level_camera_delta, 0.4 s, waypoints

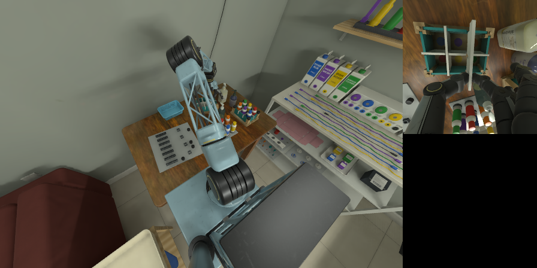R 84 795 936, 11 99 4, 96 -11 24, 0, tips 0 -12 175, 30 94 176, 0 10 178, -30 94 176. Camera 948, 0 82 57, 100 0 0

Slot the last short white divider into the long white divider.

R498524500501500499500t500534479i500500500m500448459r500500501
